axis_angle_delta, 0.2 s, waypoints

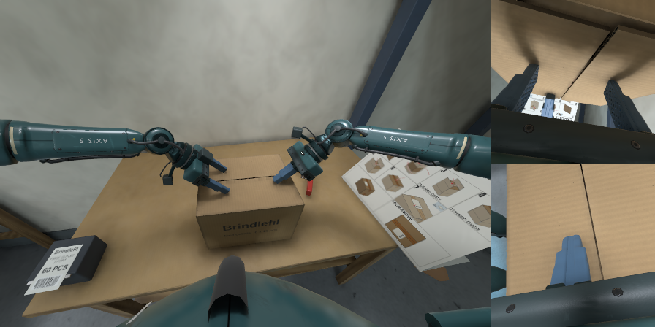R 457 -130 228, -5 71 -70, 100 8 0, 0. L 467 38 230, 7 -68 -73, 100 9 1, 80. Base. Head -4 41. Camera 112 -6 598, 75 -5 -66, -7 -100 0

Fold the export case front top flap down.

right position: 0.2 -1.6 2.0; rotation: -0.99 0.10 -0.13 0.3; gripper: 0.0
left position: 0.2 0.0 -0.2; rotation: 0.56 0.83 -0.07 0.5; gripper: 8.0
base: 0.0 0.0 0.0
